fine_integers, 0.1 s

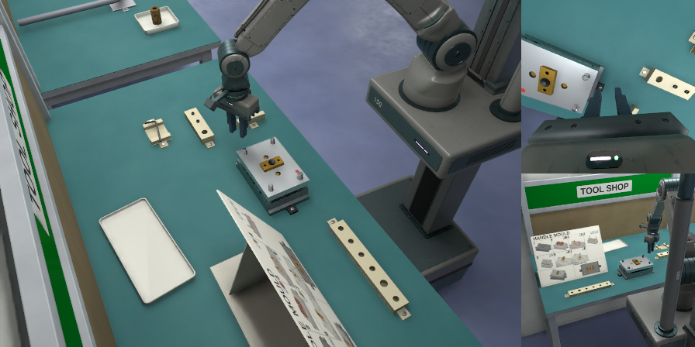R 581 -121 108, 1 1 -100, 52 -85 0, 24. Base. Camera 885 725 943, -26 -61 -75, -91 41 -1
58075,-12082,10841,-30177,-8539,-111,2425,0,0,0

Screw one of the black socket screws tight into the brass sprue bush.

59530,-15838,10822,-29415,-10886,-150,2425,-7,0,1
